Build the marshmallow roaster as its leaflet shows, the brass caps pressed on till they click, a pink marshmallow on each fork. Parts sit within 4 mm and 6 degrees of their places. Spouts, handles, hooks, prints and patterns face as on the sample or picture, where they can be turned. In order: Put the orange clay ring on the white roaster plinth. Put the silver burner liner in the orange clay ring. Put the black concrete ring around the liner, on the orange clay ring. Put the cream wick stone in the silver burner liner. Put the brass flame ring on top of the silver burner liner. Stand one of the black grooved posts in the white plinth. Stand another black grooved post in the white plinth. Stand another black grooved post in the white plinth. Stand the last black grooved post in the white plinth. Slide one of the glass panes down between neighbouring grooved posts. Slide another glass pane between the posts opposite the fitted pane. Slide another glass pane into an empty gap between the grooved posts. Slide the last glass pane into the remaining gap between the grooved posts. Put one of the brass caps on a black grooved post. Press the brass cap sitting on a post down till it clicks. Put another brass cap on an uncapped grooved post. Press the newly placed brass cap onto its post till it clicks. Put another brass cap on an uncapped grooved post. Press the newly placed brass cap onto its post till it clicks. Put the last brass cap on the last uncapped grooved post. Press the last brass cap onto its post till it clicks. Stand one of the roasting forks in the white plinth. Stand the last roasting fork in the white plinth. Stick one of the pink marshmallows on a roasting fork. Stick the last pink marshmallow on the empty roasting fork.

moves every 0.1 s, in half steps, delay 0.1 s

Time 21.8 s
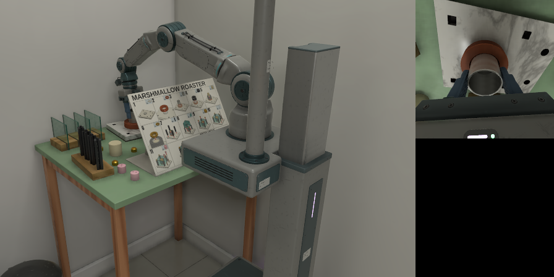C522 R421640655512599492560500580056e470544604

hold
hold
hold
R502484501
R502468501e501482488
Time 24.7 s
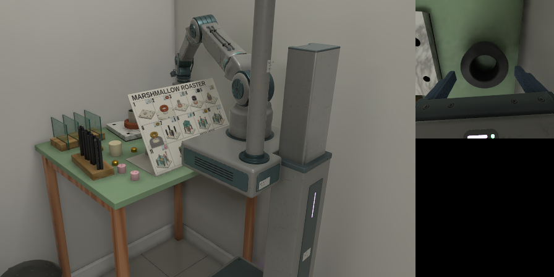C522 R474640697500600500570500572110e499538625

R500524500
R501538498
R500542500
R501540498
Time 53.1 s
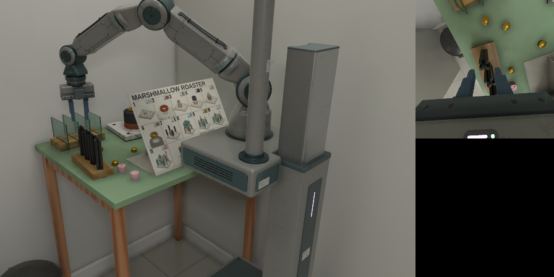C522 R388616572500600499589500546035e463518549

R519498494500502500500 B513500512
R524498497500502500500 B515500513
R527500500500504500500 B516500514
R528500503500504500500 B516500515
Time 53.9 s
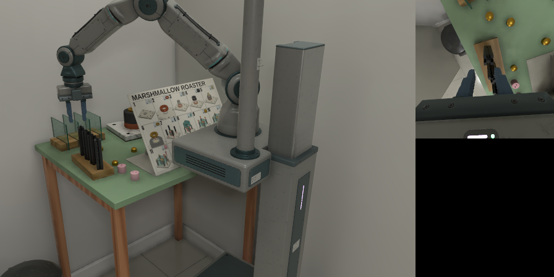C522 R387616569500600499588501547035e460511550

R521500512 B511500510
R517498511500504500500 B508500508
R512500510 B506500505
R507500514500504500500
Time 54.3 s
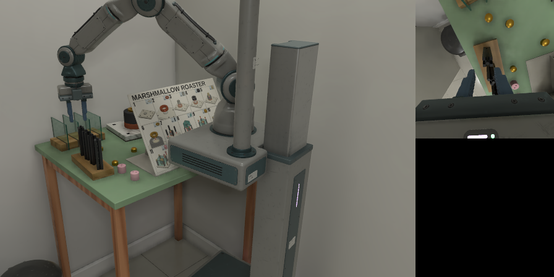C522 R388616570500600500588501547035e459509552

R504500514
R502500513500502500500
R502498507
hold
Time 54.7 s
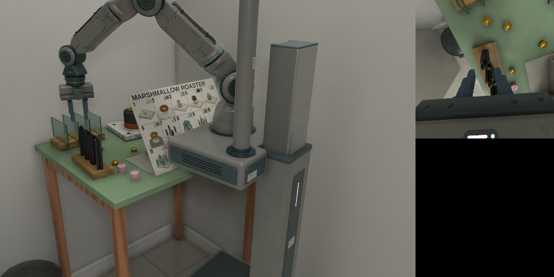C522 R388616572500600499589501546035e458509553

hold
hold
R502514501
R502532501501502498500
R502548501
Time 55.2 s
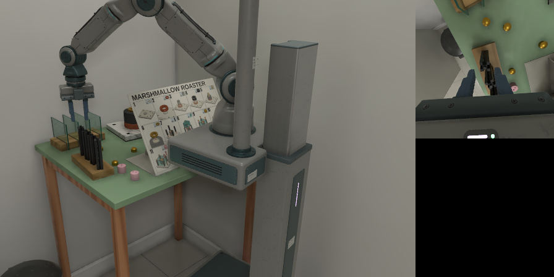C522 R388618572500600500589500545035e457510553

R500552500
R500550500
R500546500
R499532502
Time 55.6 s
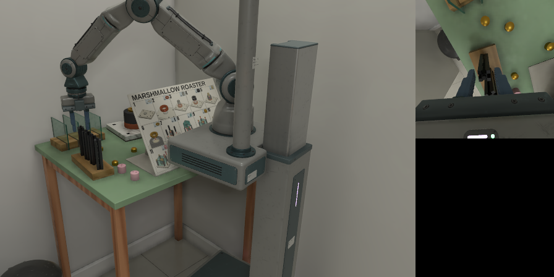C522 R388628572500600500589500545035e453515553

R500520500
R500508500
R501504498
hold
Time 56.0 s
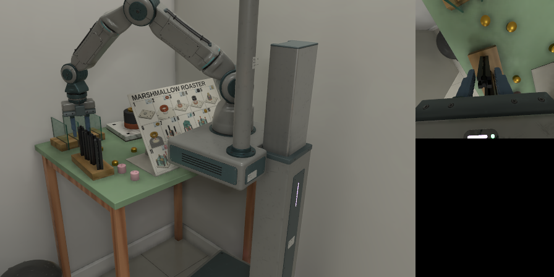C522 R388631572500600500589500545035e452516553

R500500500500500500465
hold
hold
hold
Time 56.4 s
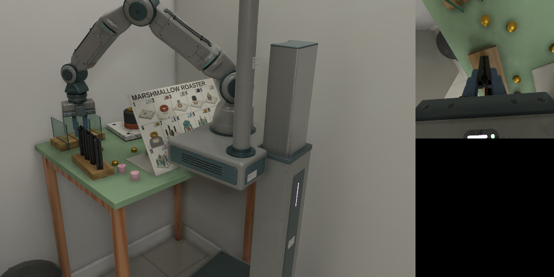C522 R388631572500600500589500545021e452516553

R500498500
R500490500
R500478500
R502460501
R502446507
R508434525500498500500
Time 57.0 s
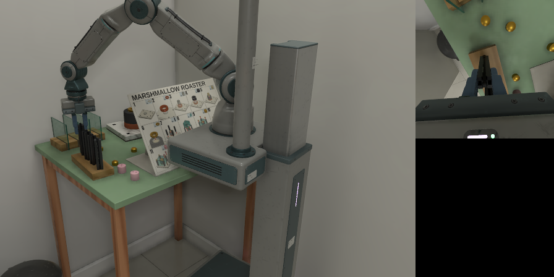C522 R388627572500600500589500545021e454514553

R516432548500496500500
R527436576500496500500
R533444594500496500500
R535452604500494500500
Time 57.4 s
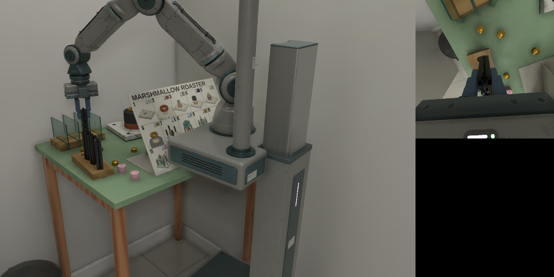C522 R391614581500600500589500546021e460507557

R538460606500494500500
R538466609500494500500
R537470611500494500500
R537476611500494500500
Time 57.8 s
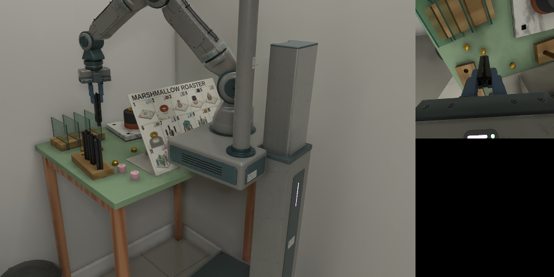C522 R398606602500600500587500550021e465503567

R538480612500494500500
R540482610500494500500
R538484612500494500500e504510548
R538486612501494498500
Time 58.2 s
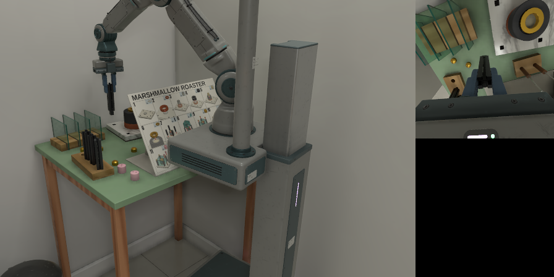C522 R406601627500600499584501554021e468504580

R540490613501494498500
R540490613500494500500
R538492615500494500500
R537494614500494500500
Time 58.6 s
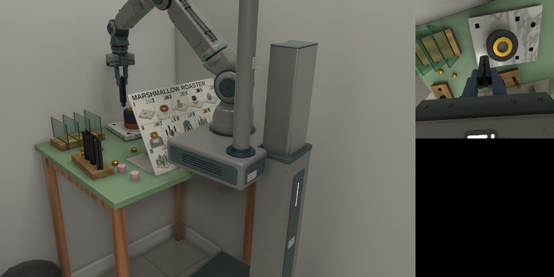C522 R413600646500600500582500557021e468506588

R537500611500494500500
R538516606502496501500
R534538595502496501500
R525572572
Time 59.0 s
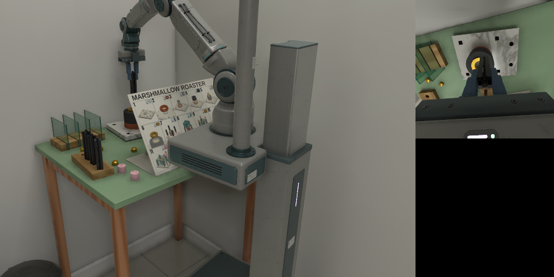C522 R420600669500600499580500560021e469513602

R516594548500496500500
R509596526
R502578513
R500556503
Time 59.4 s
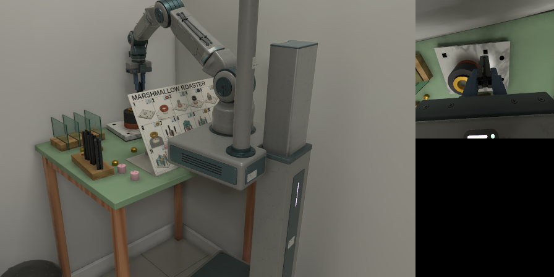C522 R424616680500600499578500562021e467524612

R498538499
R500518497
R501504498
hold
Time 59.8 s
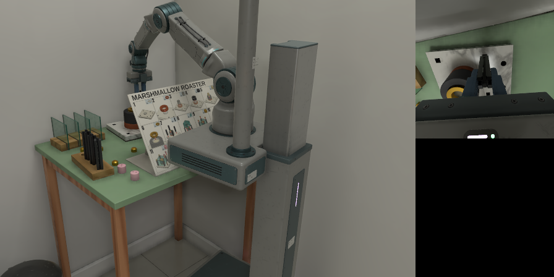C522 R424625680500600499578500562021e466527614

R502498501
hold
R500502500
R499504502
R500508503
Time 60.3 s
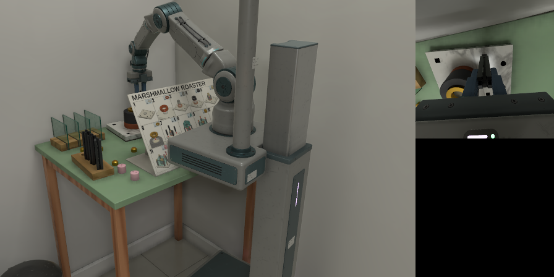C522 R424625681500600499578500562021e466528614

R500510503
R500512500
R501512498
R500516500
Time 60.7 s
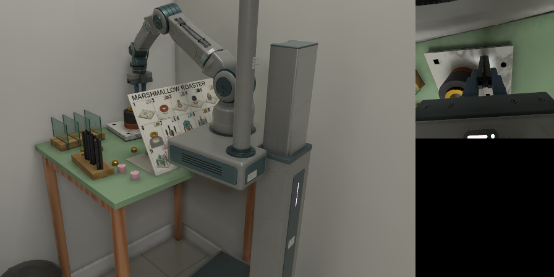C522 R424627681500600500579500562021e465529615

R500500500
hold
hold
hold
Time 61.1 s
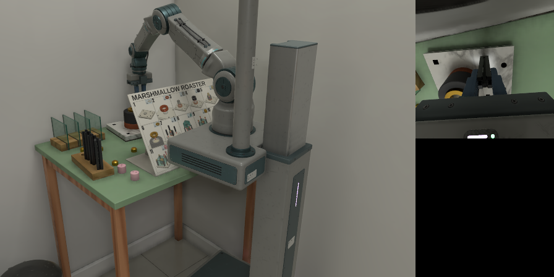C522 R424627681500600499579500562022e465529615

hold
hold
R500494500
R500490500
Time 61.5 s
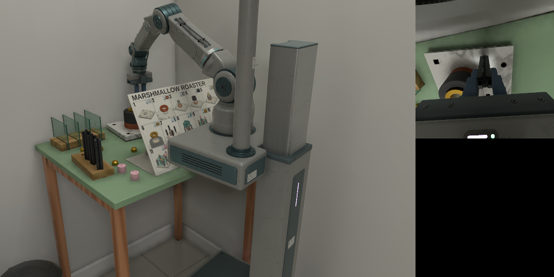C522 R424627681500600499578500562021e465529615

hold
hold
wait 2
R501500498
R500502497
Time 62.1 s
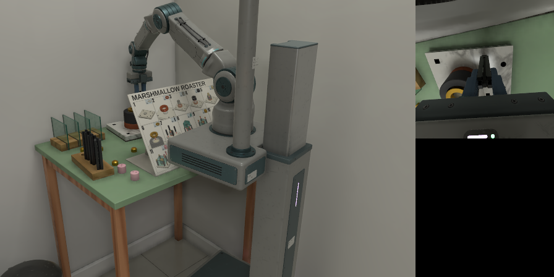C522 R424626681500600499578500562021e466528615

R500506497
R498510499
R500512500
R500512500
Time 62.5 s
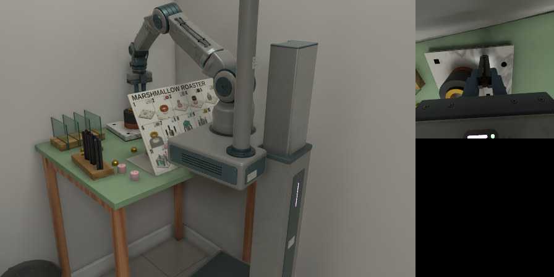C522 R424627681500600500578500562021e465528615

R500512500
R500510500
R500510500
R500510500
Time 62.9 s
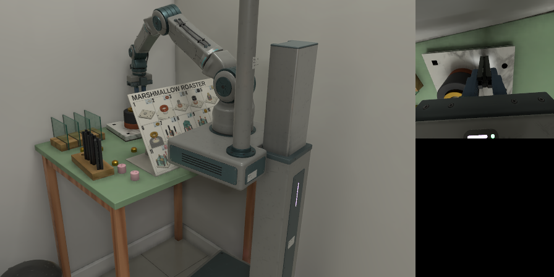C522 R424629681500600499578500562021e465530615

R501508498
R500504500500500500511
hold
R500500500
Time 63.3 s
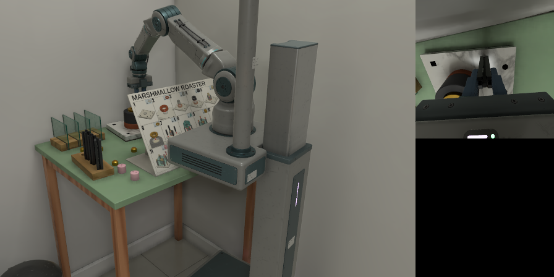C522 R424631681500600500578500562033e465531616

hold
hold
hold
hold
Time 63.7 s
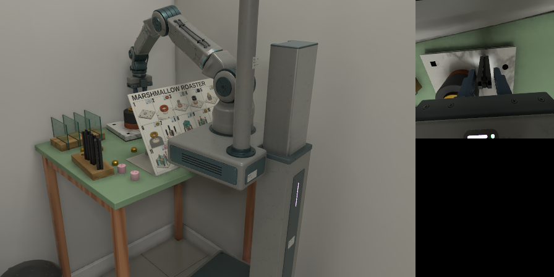C522 R424631681500600500578500562032e465531616

R500484500
R500466500
R500440497
R498430487
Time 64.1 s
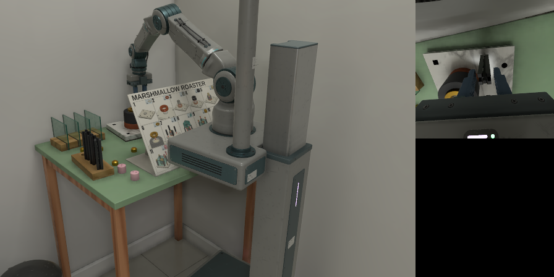C522 R424627681500600500578500562032e465529615

R489434454500498500500
R481452418500494500500
R472466394500492500500
R473476390500492500500
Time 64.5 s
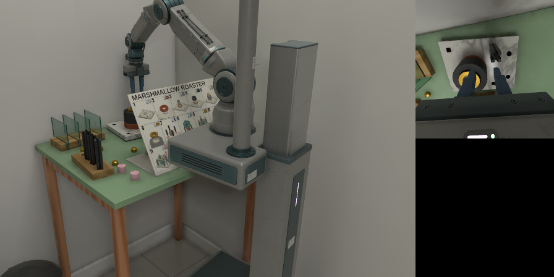C522 R421615667500600500576500564032e467516604

R473484390500492500500
R473486390500492500500
R472488389498492499500
R472490389498492499500
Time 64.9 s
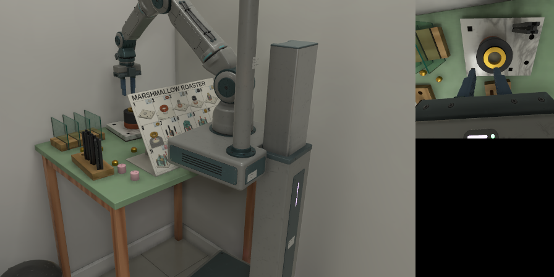C522 R416612647500600500573500568032e468510594

R472492389500492500500
R473492387500492500503
R473494387500492500500
R472496389500492500500
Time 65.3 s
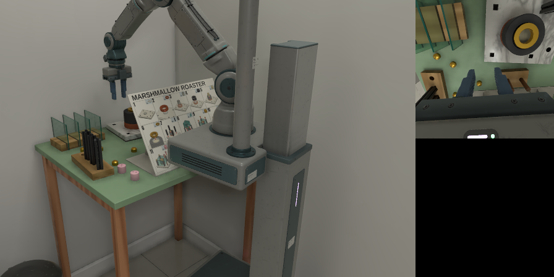C522 R411610625500600500569500572035e469504582

R472496389500492500500
R472496389498492499500e497490445
R473498390498492499500
R472500389500492500500
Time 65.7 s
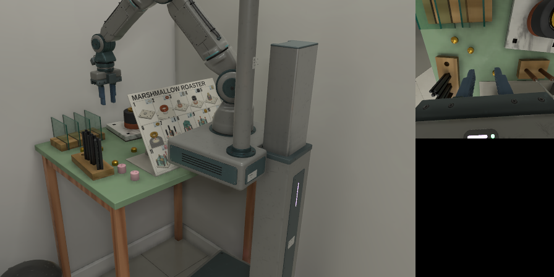C522 R405610600500600500565500576035e468500569

R473500387500492500500
R473502387500492500500
R473510390500492500500
R473516393500492500500
